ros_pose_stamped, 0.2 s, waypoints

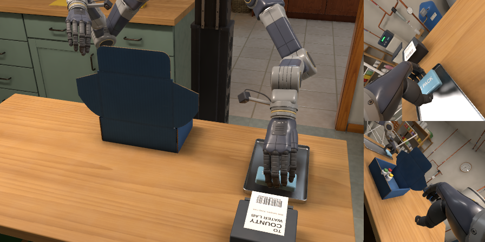R 430 -288 203, 45 12 -89, 71 55 44, 58, tips 15 11 124, 21 83 125, 4 84 125, -12 84 122, -27 86 109. L 687 348 37, 10 15 -98, -99 7 -9, 50, tips 15 -14 124, 21 -80 125, 4 -79 125, -12 -75 122, -27 -76 109. Base. Camera 1502 367 644, -83 -26 -50, -29 96 -1
right_pose: {position: {x: 0.4301, y: -0.2880, z: 0.2029}, orientation: {x: 0.447, y: 0.862, z: 0.163, w: 0.176}}
right_gripper: {position: 0.0580}
right_thumb: {thumb_x: 0.0151, thumb_y: 0.0106, thumb_z: 0.1242}
right_index: {index_x: 0.0210, index_y: 0.0834, index_z: 0.1255}
right_middle: {middle_x: 0.0040, middle_y: 0.0837, middle_z: 0.1249}
right_ring: {ring_x: -0.0124, ring_y: 0.0839, ring_z: 0.1217}
right_little: {little_x: -0.0273, little_y: 0.0860, little_z: 0.1089}
left_pose: {position: {x: 0.6868, y: 0.3475, z: 0.0367}, orientation: {x: -0.681, y: 0.727, z: 0.020, w: 0.085}}
left_gripper: {position: 0.0504}
left_thumb: {thumb_x: 0.0152, thumb_y: -0.0144, thumb_z: 0.1243}
left_index: {index_x: 0.0207, index_y: -0.0801, index_z: 0.1253}
left_middle: {middle_x: 0.0037, middle_y: -0.0795, middle_z: 0.1253}
left_ring: {ring_x: -0.0121, ring_y: -0.0753, ring_z: 0.1218}
left_little: {little_x: -0.0274, little_y: -0.0762, little_z: 0.1092}
base: {forward: 0.0000, left: 0.0000, turn_left: 0.000}

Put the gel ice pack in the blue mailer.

right_pose: {position: {x: 0.4298, y: -0.2880, z: 0.2032}, orientation: {x: 0.447, y: 0.862, z: 0.163, w: 0.176}}
right_gripper: {position: 0.0579}
right_thumb: {thumb_x: 0.0152, thumb_y: 0.0103, thumb_z: 0.1242}
right_index: {index_x: 0.0210, index_y: 0.0837, index_z: 0.1256}
right_middle: {middle_x: 0.0040, middle_y: 0.0838, middle_z: 0.1248}
right_ring: {ring_x: -0.0125, ring_y: 0.0837, ring_z: 0.1217}
left_pose: {position: {x: 0.6849, y: 0.3459, z: 0.0878}, orientation: {x: -0.681, y: 0.727, z: 0.019, w: 0.087}}
left_gripper: {position: 0.0358}
left_thumb: {thumb_x: 0.0159, thumb_y: -0.0310, thumb_z: 0.1215}
left_index: {index_x: 0.0203, index_y: -0.0702, index_z: 0.1243}
left_middle: {middle_x: 0.0039, middle_y: -0.0748, middle_z: 0.1249}
left_ring: {ring_x: -0.0119, ring_y: -0.0738, ring_z: 0.1216}
left_little: {little_x: -0.0273, little_y: -0.0765, little_z: 0.1093}
